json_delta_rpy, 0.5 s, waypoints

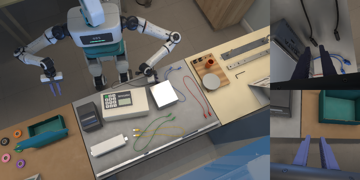R 409 -332 210, 42 -11 -90, 13 -98 18, 24. L 344 394 56, 1 42 -91, -100 2 0, 23. Base. Camera 907 163 1458, -34 3 -94, 13 99 -1

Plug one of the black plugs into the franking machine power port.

{"right": {"position": {"x": -0.4, "y": -0.9, "z": 0.3}, "rotation": {"roll": 0.0, "pitch": 0.1, "yaw": 0.1}}, "left": {"position": {"x": -1.6, "y": 4.6, "z": -11.8}, "rotation": {"roll": 0.1, "pitch": 0.0, "yaw": -8.4}, "grip": 0.25}, "base": {"forward": -0.1, "left": 0.0, "turn_left": 0.0}}
